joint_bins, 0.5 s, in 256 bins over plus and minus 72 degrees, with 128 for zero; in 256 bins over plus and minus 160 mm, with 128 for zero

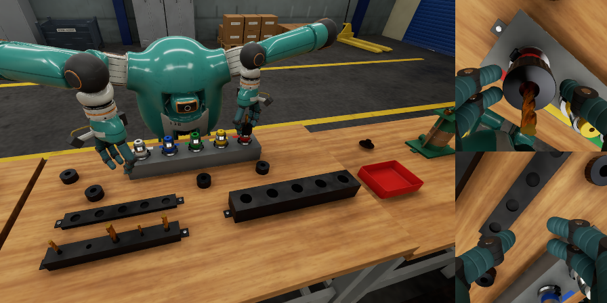R joints 127 72 -85 100 -69 92 13, 499 -199 156, 0 0 -100, -74 -68 0, 29, tips 0 -24 146, 12 22 147, -12 22 147. L joints 136 83 -92 135 -66 81 24, 351 187 127, 1 0 -100, 60 -80 1, 53, tips 0 36 145, 12 -35 146, -12 -35 147. Torso joints 408. Base. Camera 969 -61 549, -74 22 -63, 26 96 3

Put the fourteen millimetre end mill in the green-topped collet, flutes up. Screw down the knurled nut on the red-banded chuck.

126 115 124 95 125 129 107 58 128 128 128 128 128 128 128 128 128 137 128 118 128 129 124 226 108 128 128 128 128 128 128 128 128 128 128 128 128 128
